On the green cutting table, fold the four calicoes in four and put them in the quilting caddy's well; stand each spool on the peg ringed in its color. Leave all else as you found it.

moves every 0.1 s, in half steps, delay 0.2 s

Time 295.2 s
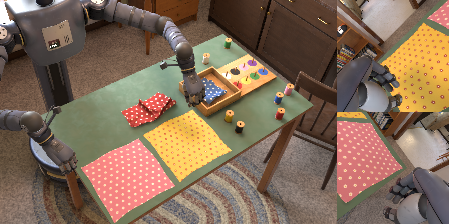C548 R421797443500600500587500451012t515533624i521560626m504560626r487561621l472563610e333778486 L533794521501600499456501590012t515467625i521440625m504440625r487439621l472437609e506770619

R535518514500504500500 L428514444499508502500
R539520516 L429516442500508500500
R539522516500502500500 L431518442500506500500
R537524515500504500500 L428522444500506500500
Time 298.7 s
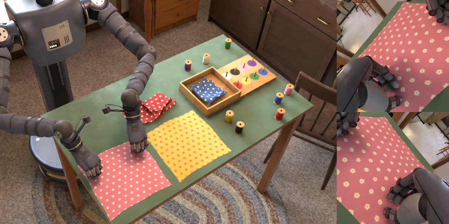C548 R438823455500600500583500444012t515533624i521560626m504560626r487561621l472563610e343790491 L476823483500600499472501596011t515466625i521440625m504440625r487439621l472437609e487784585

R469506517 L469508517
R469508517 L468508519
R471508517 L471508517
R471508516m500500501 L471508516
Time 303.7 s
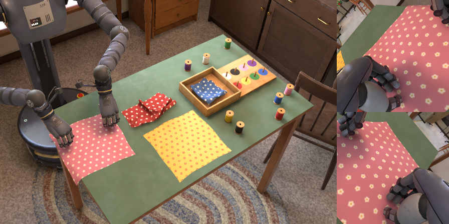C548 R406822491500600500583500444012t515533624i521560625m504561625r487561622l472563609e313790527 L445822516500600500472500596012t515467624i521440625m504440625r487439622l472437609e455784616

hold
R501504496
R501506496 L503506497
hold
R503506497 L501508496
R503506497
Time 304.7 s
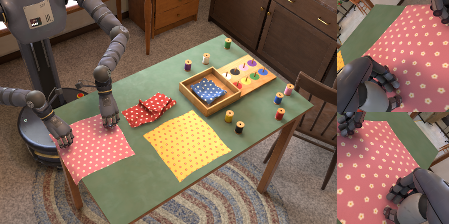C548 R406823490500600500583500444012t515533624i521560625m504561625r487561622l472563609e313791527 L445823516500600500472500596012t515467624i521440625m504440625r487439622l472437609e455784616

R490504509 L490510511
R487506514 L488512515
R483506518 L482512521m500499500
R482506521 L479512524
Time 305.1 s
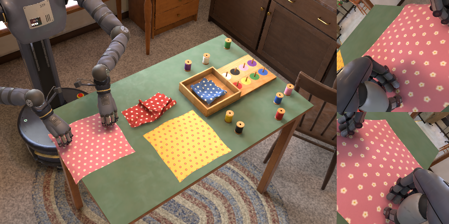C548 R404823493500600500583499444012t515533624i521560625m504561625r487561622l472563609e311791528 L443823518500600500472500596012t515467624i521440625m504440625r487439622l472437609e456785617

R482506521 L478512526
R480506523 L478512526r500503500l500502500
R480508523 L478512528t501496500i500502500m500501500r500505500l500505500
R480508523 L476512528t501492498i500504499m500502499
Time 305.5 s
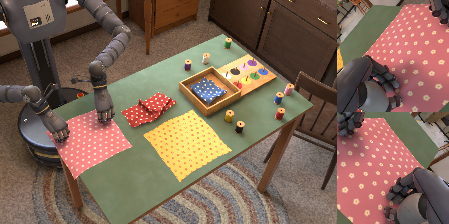C548 R400823498501600499583499444011t515534624i521560625m504561625r487561622l472563609e305793529 L439823523500600499472501596012t515466624i521440625m504439625r487439622l472437609e457787621

R480508523 L478510528t501491497i500505498m500503499r500503500
R480508523 L478510528t501495498i500503499r500502500l500502500
R479508524t501498501 L476510526t500501500i500500501
R479508524 L476510526t500503502m500499501
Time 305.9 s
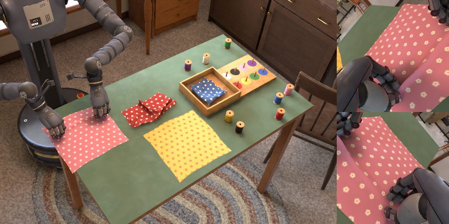C548 R395824503501600499583499444011t515535624i521560625m504561625r487561622l472563609e299793530 L433824530500600500472500596000t516458622i521444624m504442624r487444622l472442609e459790625

R479508524t501497501 L478510528t500504502i500498501
R480506523 L478512528t499507502i500496501m500497501r500494500l500494500
R480508523t500496501 L476512528i500495501
R480508523 L476512528
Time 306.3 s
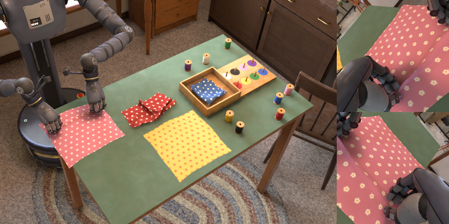C548 R390823509501600499583499444010t515535624i521560625m504561625r487561622l472563609e294794531 L428824535500600499472501596004t516461623i521443625m504442625r487445622l472443609e459792628

R479508524t500496501 L476512528t500503501
R480508523 L478512528i500499500
R480508521 L478512526t500502500
R483508519 L479512524
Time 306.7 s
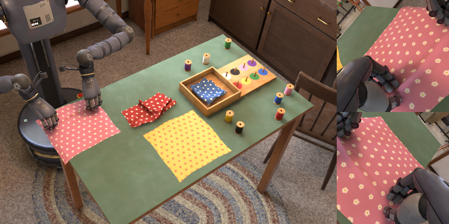C548 R385823514501600499583499444011t515534624i521560625m504561625r487561622l472563609e288794532 L423823541500600499472501596012t515466624i521438626m504439625r487439622l472437609e460794630

R486508516t500496501 L482512521
R489508513 L488510517t500502501i500501500
R493508508 L492510510
R497508503 L496512505i500502500
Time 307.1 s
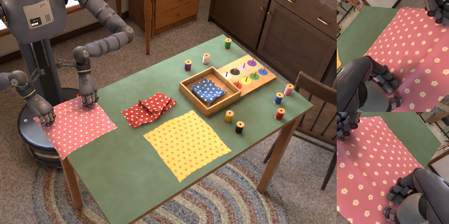C548 R381823519501600499583499444012t515533624i521560625m504561625r487561622l472563609e284793533 L418823546500600499472501596014t515467624i521438625m504439625r487439622l472437609e460795632

L497512501t501502501
R501508498
Lt501503501
Lt502504501
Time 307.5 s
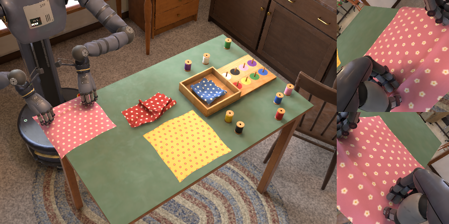C548 R380823520500600500583499444012t515533625i521560625m504561625r487561622l472563609e282793534 L417823548500600500472500596011t514465624i521440625m504439625r487439622l472437609e460796633

R501508496504500506500 L501510498506500500500
R504508495507500511500 L501510496512500502500
R506506494510500514500 L504508495517500506500t501503500
R506506496511500517500t499498500 L504508495519500506500t500500499
R503506497508500513500t500501499 L501508496516500503500t499498499
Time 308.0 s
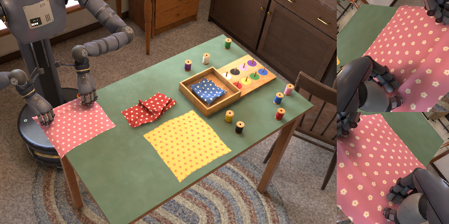C548 R380823520497600502583504444013t515532625i521560625m504561625r487561622l472563609e284793533 L417823548499600503472497596014t516468625i521440625m504439625r487439622l472437609e459795631

R498506499t500503499i500501501 L500508500510500501500i501500500
R495506502503500503500i500502501 L497508501
R494504504 L496508501
R494504504 L496508501i500498501
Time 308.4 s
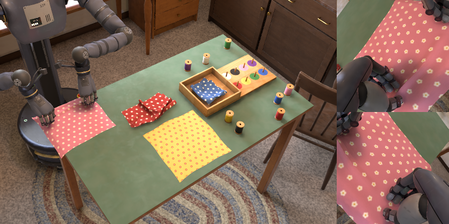C548 R380823520489599507582513445013t515532624i521559625m504561625r487561622l472563609e289792531 L417823548496599513472487595012t515468624i521441625m504439625r487439622l472437609e458794628

R492504504500500500500 L496508501
R492504504i501501500 L495508502
R495504502i501500500 L495508502i500497501
R497504501
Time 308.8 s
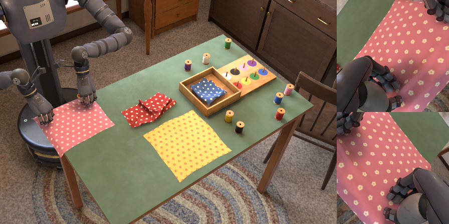C548 R378823521488599508582514445013t515533624i521561626m504561625r487561622l472563609e287792532 L416823548496599513472486595012t515467624i521441625m504440625r487439622l472437609e458794628

hold
hold
Li500497501
Ri499500500
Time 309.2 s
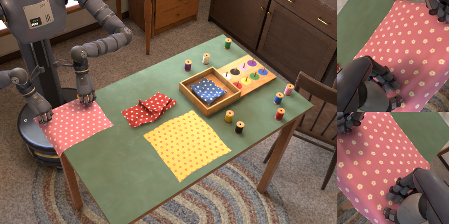C548 R377823522488599508582514445013t515533624i522561626m504561625r487561622l472563609e286792532 L415823549496599513472486595012t515467624i521441625m504439625r487439622l472437609e458794628

hold
hold
Li500497500
L501508498i500496500l500499500
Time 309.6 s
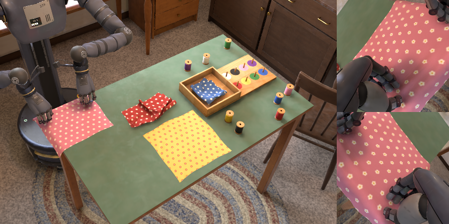C548 R377823522488599508582514445013t515533624i521561626m504561625r487561622l472563609e286792532 L415823549496599513472486595012t515467624i521440625m504439625r487439622l472437609e458794628

R503502497 L501506498
R503500497 L501502498i500496501
R501498498 L501500496
R501498498 L501496496
R500496500496500494500 L500494500492500497500
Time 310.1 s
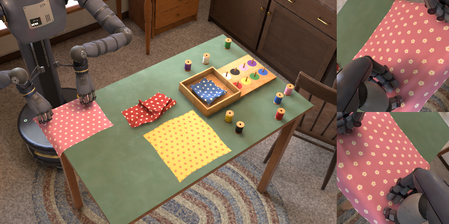C548 R377822522488599508582514445013t515533624i521561626m504561625r487561622l472563609e286792532 L415823549496599514472486595014t515467624i521438625m504439625r487439622l472436609e458794628

R499494502489502488500t500497500i500503500m500503500r500503500l500503500 L499494504483498494500t500503500i500499500m500497500r500496500l501497500
R494494506485504482500t500489500i500511500m500511500r500509500l500509500 L497496509479496493500t500512500i500491499m500488500r500488500l500490500
R490496509484504480500t500481500i500517500m500519500r500515500l500515500 L495494513478496490500t500520500i500483499m500485500r500482500l500485500
R489496509483504482500t500476500i500524500m500523501r500520500l498523500 L495494515478498490500t500525500i500478500m500481501r500477500l499479500
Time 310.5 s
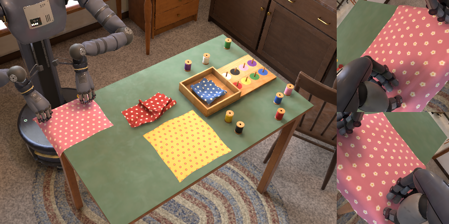C548 R377821523494600503582506443016t515531624i521562626m504562625r487563622l472565609e283791532 L415821550499600506471494596017t515469624i521436626m504438625r487437622l472435609e459794629

R489496509485502482500t500480500i500520500r500516501l500517500 L495496515478498490500t500519500i500482500m500481500r500483500l500483499
R488498511485502482500m500511500r500514500l502509499 L494500517477496492500m500486500r500489500l501490499
R487500513485504482500l502505498 L494500517477496492500
R487502513486504480500r500505499 L494502519478498490500l501498499
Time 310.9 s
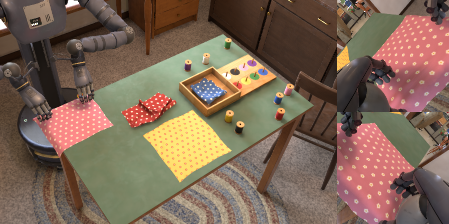C548 R375819524508599491581488442066t515506625i521588626m504586626r487584622l471589609e274791536 L414819553506599489469512594067t515495625i521412625m504414626r487412622l472412609e460797634

R487502513486502480500 L494504519478498490500l500498499
R487504513485502482500 L492506518478496490500
R487506513483504482500 L494506517478496490500e499514523
R487508513483504482500 L494508519477498492500
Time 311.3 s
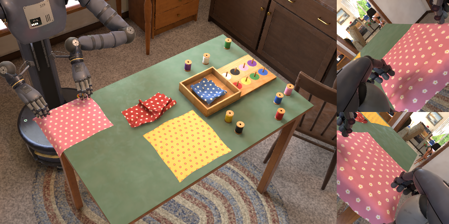C548 R372819527521596481577472442072t515503624i521591626m504590625r487591622l473590609e265790542 L413819556512596475469528591072t515497624i521410625m504410625r487410622l473411609e460801640

R487510513485504482500 L494510519477498492500
R489512513485504482500 L492512518478496490500
R490512511485504482500 L492514516478496490500
R490514511485502482500 L493516514478498490500
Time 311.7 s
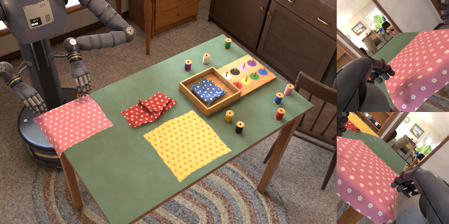C548 R369819530534588468569453445072t515503624i521591626m504590625r487591621l473590609e257790549 L411819560520588457469547583072t515497624i521410625m504410625r487410622l473411609e460804646

R490516511483502482500 L495516515480498491500
R490518511483504482500e470510549 L495518515479496493500
R492518512483504482500 L495520515477496492500e488520523
R492520510483504482500 L494522513476498490500
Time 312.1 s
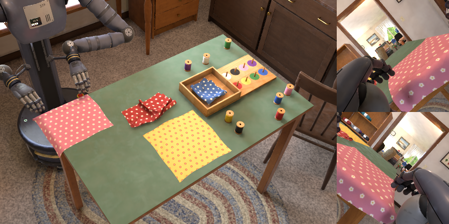C548 R367821533545578457561438450072t515503624i521591626m504590625r487591621l473590609e251793557 L410821563527579445471562573072t515497624i521410625m504410625r487410622l473411609e458808652

R493524508485504482500 L494524511478498490500
R496526507485504482500 L494524511478496490500
R498528506483502482500 L497526509477496492500
R499526502483502482500 L499528504477498492500
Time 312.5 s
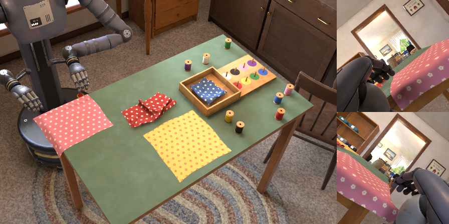C548 R365825535554566448550425456072t515503624i521591626m504590625r487591621l473590609e248798568 L408825566533566433474575561072t515497624i521410625m504410625r487410622l473411609e455812656

R502524501483504482500 L500526500478498490500
R505522498485504482500 L499524496478496490500e482514498
R506520496486504480500 L500520494478496490500
R508518494484502480500 L503518492478498490500
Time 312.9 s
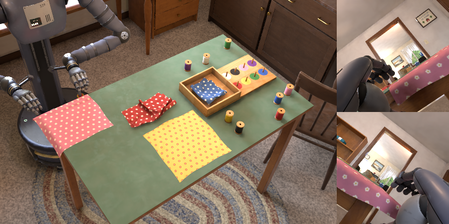C548 R365829535561551439538414465072t515503624i521591626m504590625r487591621l473590609e250805578 L408829567539551424479586547072t515497624i521410625m504410625r487410622l473411609e452815659

R508516496483502482500 L503518492477498492500
R507510498489502488500 L502512494485498495500
hold
hold
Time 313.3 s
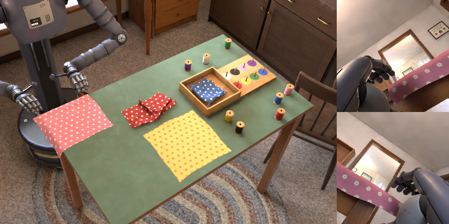C548 R366831534565535433525406475072t515503624i521591626m504590625r487591621l473590609e254811580 L408832565544535417484594531072t515497624i521410625m504410625r487410622l473411609e448818657

hold
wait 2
R501504498 L503506497
hold
L503506497
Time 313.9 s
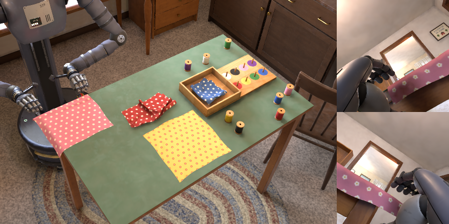C548 R366831534566534433524406475072t515503624i521591626m504590625r487591621l473590609e255812580 L408831565544535417484594531072t515497624i521410625m504410625r487410622l473411609e448818657

hold
hold
R507502492 L505500491
R514502484 L510498482
R521504476 L515500474
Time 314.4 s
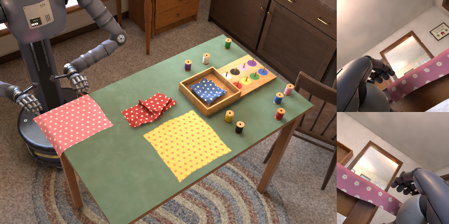C548 R366831534566535433524406475072t515503624i521591626m504590625r487591621l473590609e255812580 L408832565544535417484594531072t515497624i521410625m504410625r487410622l473411609e448818657

R522504472 L520504471
R523502470498500499500 L521504469
R521502469 L520500471e506492487
R516498478 L516498478e506494489
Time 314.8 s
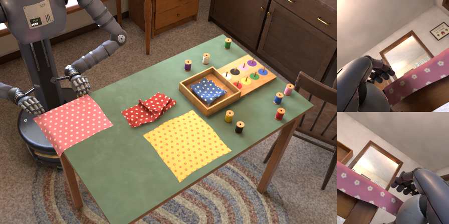C548 R370831530566534433524406475072t515503624i521591626m504590625r487591621l473590609e259814578 L411831561544535417484594531072t515497624i521410625m504410625r487410622l473411609e448817655

R509494486t500503500i500497500m500498500r500497500l499500500 L508496488500500500500i500501500r500502500l499499500e503496497
R503494499t500507500i500498500 L501494498t500494500i500504500m500502499
R496494505t500503500m500497500r500497500l500498500 L496494505t500497500m500503500r500502500l499501500
R492496510i500501500m501500500r500497500 L495496509t500494500i500504500m500502500r500503500
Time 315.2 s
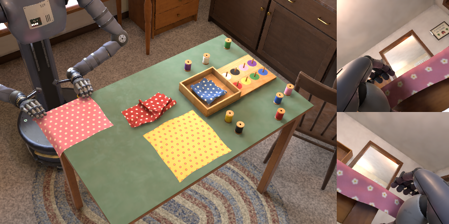C548 R373830525566534433524406476071t515503624i521590626m504590625r487590621l473590609e261815576 L414830556544535417484594531072t515497624i521410625m504410625r487410622l473411609e450816652

R492496510t500508500i500496500m500497500r500495500l500498499 L495494509t501485499i500509500m500505500r500505500l500504500
R496496507t500503500i500498500m500497500r500497500l499503499 L496494507t500499500i500501500m500501500
R499494504t500504500i500497500m500495500r500495500l499501499 L497496503t500492500i500506500m500504500r500507500l500506500
R499494502t500502500i500496500m500495500l499498499 L499496502t499502500i500501500m500503500r500503500l500502500
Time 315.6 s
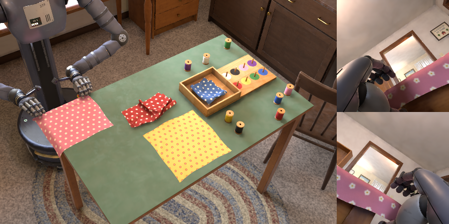C548 R372829527566534433524406476066t515507624i521589626m504588625r487587621l474585610e260814577 L413829558544535417484594531063t515492624i521415625m504412625r487413622l472412609e450815653

R500496500t500504500m500495500r500495500l500496500 L500496500t500497500i500504500m500505500r500504500l500503500
R500496500i500496500m500495500l500496500 L500494500m500505500l500502500
R500494500t500504500i500496500m500495500r500495500l500495500 L500494500t500497500i500504500m500505500r500505500l500504500
R500494500t500503500i500496500m500495500 L502494501m500505500
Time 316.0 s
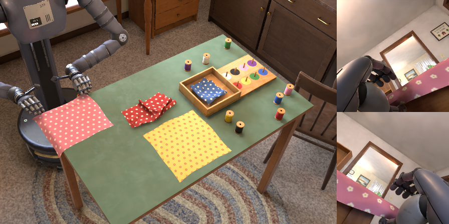C548 R371827528566534433524406476054t515513625i521583626m504581626r487581621l472583609e259813577 L413827559544535417484594531051t515485624i521420625m504418625r487419622l472418609e450815654

R500496500t500504500i500495500m500495500r500495500l500496500 L500496500t500495500m500501500r500505500l500505500
R500496500t500504500i500495500l500496500 L500496500t501485497i500507499m500503499r500504500l500505500
R501496498t500504500i500494500m500495500r500495500l500495500 L500496500t500496500i500505500m500505500r500505500
R501494498t500504500i500494500r500497500l500496500 L500494500t499499500i500504500l500503500
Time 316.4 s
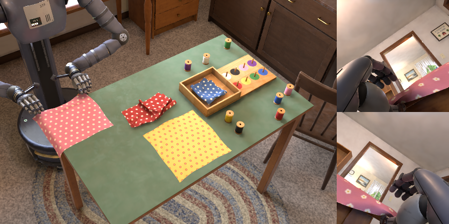C548 R371825529566534433524406476044t515518625i521578626m504575626r487575621l472578609e258813577 L413825559544534417484594531043t515482624i521424625m504423625r487425622l472422609e451815654

R502494501t500507499i500495499m500497499r500495500l500494500 L501494498t499501502i500503501m500504501r500504500l500504500
R500494500t501517496i500491498m500495498r500495500l500494500 L501496498i500503500m500504500
R500496500t500504500i500495500m500495500 L500496500t500495499m500502499r500504500l500505500
R500496500t499500501 L500496500t501484496i500509498m500506499r500506500l500506500
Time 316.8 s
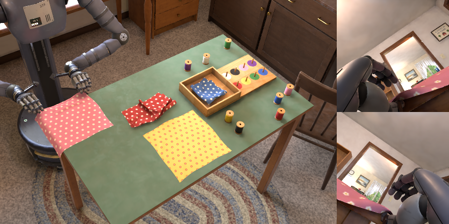C548 R370823529566534433524406476033t515523624i521571626m504570625r487570621l472572609e257812577 L412823560544534417484594530032t515476624i521430625m504428625r487430622l472428609e451815654

R500496500t499499501m500500501r500497500l500497500 L500496500t500495500i500504500m500504500
R500496500t501513496i500493498m500497499r500495500l500496500 L500494500i500503501
R500496500t500504500i500495500m500495500l500495500 L502496501t500502502i500502501m500504501r500503500l500503500
R503498499r500497500 L503500499i500504500m500504500
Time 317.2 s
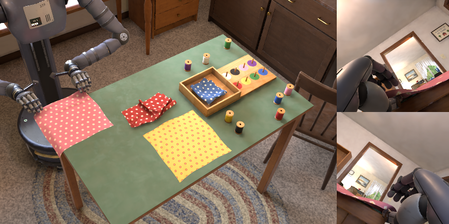C548 R370821529566534433524406476022t515529624i521566625m504566625r487566621l472567609e257812577 L412821560544534417484594530015t515465623i521437624m504434625r487436622l472434609e451815654

R503502497t499497502i500498501m500496500r500496500l500496500 Lt500495500i500506500m500505500r500505500l500505500
R504506495t500501501i500496500m500496500r500496500 L501506496t500496500m500505500
R503510497t500503500i500495500m500495500r500495500l500495500 L503508497t500495500i500505500m500505500r500506500l501506500
R503510499t500504500i500495500m500496500r500495500l500495500 L503510499t500495500i500506500m500505500r500506500l501506500
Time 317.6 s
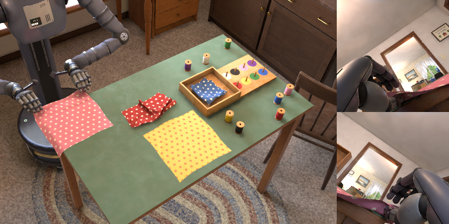C548 R370820529566534433524406476013t515533624i521561625m504561625r487561622l472562609e256811577 L412820560544534417484594530012t515467625i521440625m504438625r487439622l472438609e452814655

R500510500t500504500i500495500m500495500r500495500l500495500 L501510498t500495500i500506500m500505500r500506499l500506500
Rt500504500i500494500m500495500r500495500l501494500 L501508498t500495500i500506500m500505500r500506499l500506500
Rt500504500i500494500m500495500r500495500l501494500 Lt500494500i500507499m500505500r500506500l500506500e501500498
Rt500504500i500494499m500495500r500495500l500494500 Lt500493499m500505500
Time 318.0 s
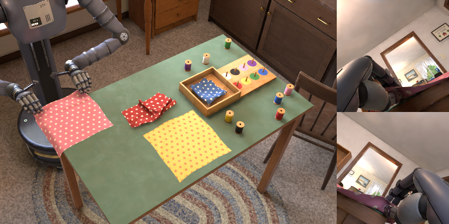C548 R370822529566534433524406476003t515537624i521555626m504555625r487554622l472556609e257812577 L412822560544534417484594530000t515461625i521447626m504444625r487447622l472445610e451815655

Rt500505500i500494498m500495500r500495500 Lt500493499m500505500
Rt500506500m500496500r500497500 Lt501492497m500502499
Rt501508498i500495498m500498499 Lt502480492i499512496m500504497
Rt502520492i499488495m500495497 Lt504467486i498519492m501509495
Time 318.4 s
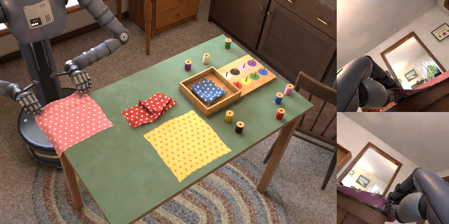C548 R370822529566534433524406476000t515539625i521551626m504550625r487549622l472550609e257812577 L412822560544534417484594530000t515459626i521448626m504449626r487452622l472451610e452814654

Rt504530485i498482492m501492495 L501504498t504464483i497521490m501510495
Rt504533483i497480491m501491495 L500504500
L503504499
R503502499
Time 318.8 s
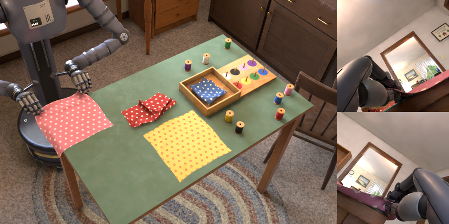C548 R370822529566534433524406476000t515541625i522551626m504548625r487547622l472549609e256812577 L412822560544534417484594530000t514457625i521449626m505450626r487453622l472451610e452814654

hold
R501502498 L501502498
L501502498
hold
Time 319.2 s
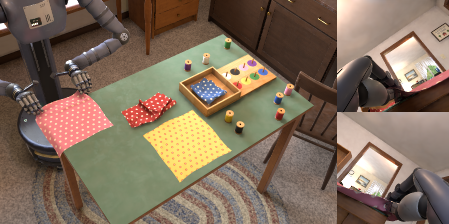C548 R370822529566534433524406476000t515543624i522550626m503547625r487547622l472549609e257812577 L412822560544534417484594531000t515456625i522448626m505450626r487453622l472451610e452814654

hold
R503500497505500504500 L501500496505500504500
R504496495512500508500 L504496495512500508500
R504490493517500512500 L504490493518500510500
R507486492516500514500 L507486492520502511500
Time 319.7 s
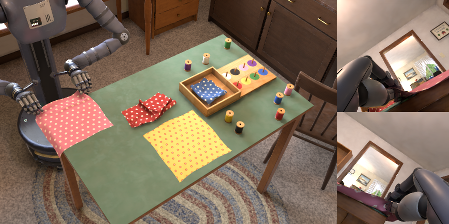C548 R370821529565537433525407474000t515543624i522551626m503547625r487547622l472549609e256812577 L412821560544537418482593533000t515456625i522448626m505450626r487453622l472451610e452814654

R510484491516500514500t504530485 L508484490520502511500
R510482489518500515500 L508482488517500512500
R512480485519500513500 L510480484517500512500e510488489
R513478481519500513500 L512478483519500513500
